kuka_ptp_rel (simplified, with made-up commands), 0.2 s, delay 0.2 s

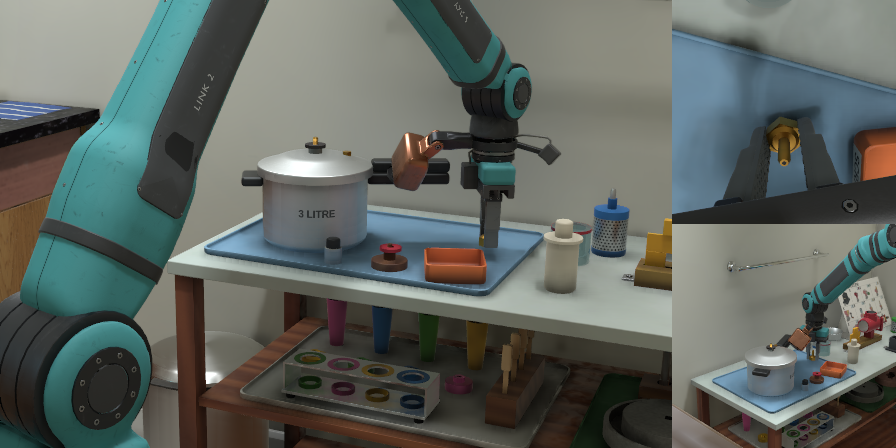R joints 29 28 101 0 51 -133, 744 -377 33, 0 0 -100, -97 -25 0, 25. Camera -851 -454 488, 95 19 -27, 20 -98 1

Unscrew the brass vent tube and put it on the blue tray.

PTP_REL {A1 -0.06, A2 0.08, A3 0.07, A4 0.00, A5 -0.15, A6 0.06}
GRIP(20.7)
